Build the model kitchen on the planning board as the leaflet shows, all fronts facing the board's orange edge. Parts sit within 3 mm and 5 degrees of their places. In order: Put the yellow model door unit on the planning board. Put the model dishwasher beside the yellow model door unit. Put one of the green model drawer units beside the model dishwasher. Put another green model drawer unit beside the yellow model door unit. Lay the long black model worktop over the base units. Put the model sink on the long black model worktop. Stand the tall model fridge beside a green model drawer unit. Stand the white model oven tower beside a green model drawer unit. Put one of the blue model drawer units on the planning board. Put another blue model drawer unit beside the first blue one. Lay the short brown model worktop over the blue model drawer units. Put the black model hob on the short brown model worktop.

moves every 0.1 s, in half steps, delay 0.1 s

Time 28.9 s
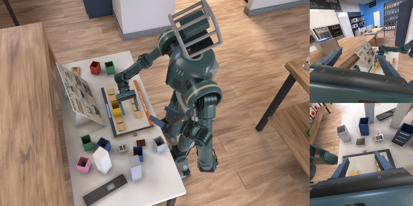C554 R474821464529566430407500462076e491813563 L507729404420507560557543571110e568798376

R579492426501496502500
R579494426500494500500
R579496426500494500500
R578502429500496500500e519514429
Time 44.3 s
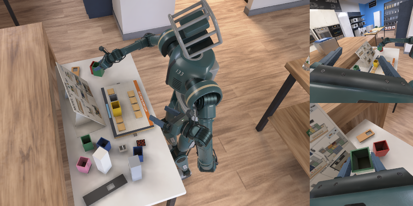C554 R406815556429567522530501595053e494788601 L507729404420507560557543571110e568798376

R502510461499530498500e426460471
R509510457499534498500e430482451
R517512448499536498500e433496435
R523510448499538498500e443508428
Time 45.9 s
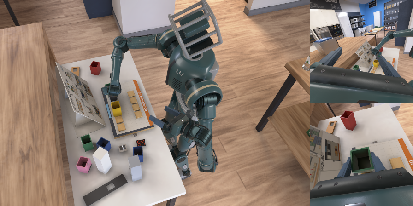C554 R432827522476567570595500533053e454763554 L507729404420507560557543571110e568798376

hold
hold
hold
R503508495501500502500
R503516491502502506500e498500482
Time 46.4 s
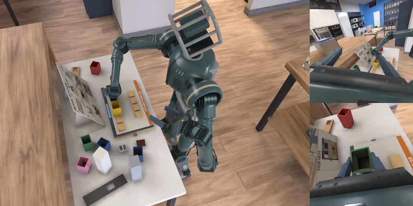C554 R433828522477568570595500531053e454764552 L507729404420507560557543571110e568798376

R503518491e498494480
R500516494501500502500e499496484
R501516497e501504489
R500516500e501504496
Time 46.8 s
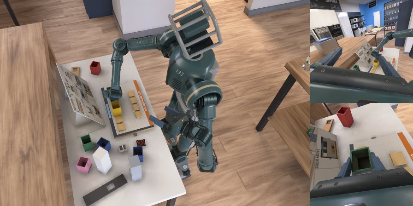C554 R433832520476566571595502530053e454764548 L507729404420507560557543571110e568798376

R500510500
R500502500
hold
hold
R500502500500500500515
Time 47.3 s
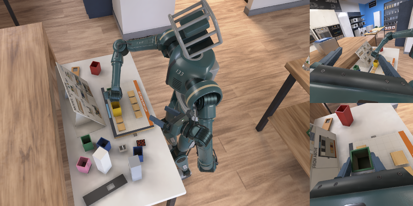C554 R433834520476566571595502530053e454764548 L507729404420507560557543571110e568798376

hold
hold
hold
R503492495
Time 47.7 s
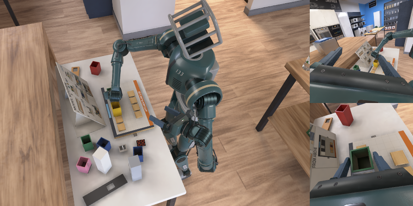C554 R433834520476566571595502530068e454764548 L507729404420507560557543571110e568798376

R507478483e496476487
R509456470e492450469
R513434462e492428456
R512416467e497408463 Le500500500
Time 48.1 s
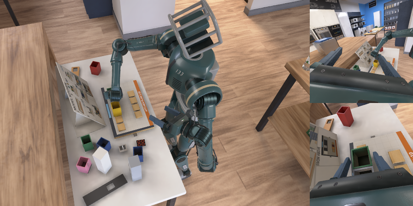C554 R434829517476566571595502531068e453759544 L507729404420507560557543571110e568798376

R507404481e502392474
R504398492e509390489
R502398499e515400495
R502412499e518418503
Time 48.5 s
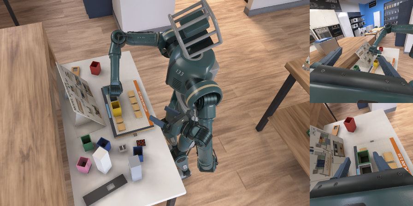C554 R436807512476566571595502530068e454733539 L507729404420507560557543571110e568798376

R502430499e518434503
R500456500e514456498
R498480501e508478498
hold
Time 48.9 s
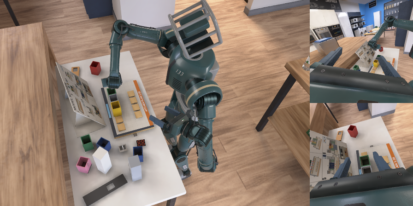C554 R436794512476566571595502530068e457723539 L507729404420507560557543571110e568798376

hold
B500500501
B500503506
B501508515
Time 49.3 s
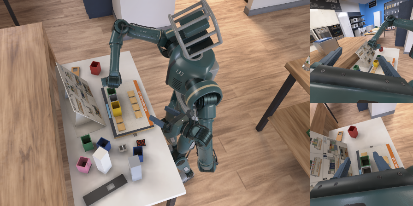C554 R436794511476566571595502531068e457723538 L507729404420507559556543571110e569798376

R501500497 B501514526
B501519536
B501523545
B501527554
